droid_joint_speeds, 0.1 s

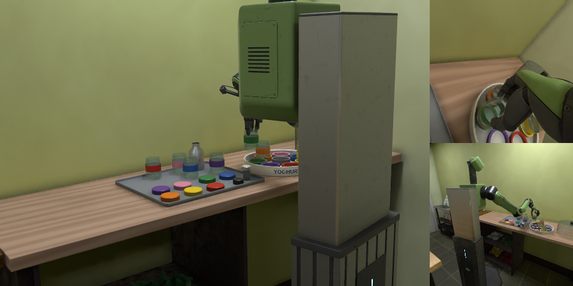R joints 34 36 74 -90 54, 565 -528 151, 0 0 -100, 33 -94 0, 44, tips 15 17 124, 24 76 125, 6 75 125, -10 43 55. Torso joints 796. Base. Camera -599 920 496, 67 -72 -21, -74 -68 -3

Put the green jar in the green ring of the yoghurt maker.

[-0.04, 0.02, -0.36, 0.34, 0.06, 0.70, 0.000, 0.000, 0.000, 0.000, 0.000, 0.000, 0.000, 0.000, 0.000, 0.000, 0.000, 0.000, 0.000, 0.000, 0.000, 0.00]
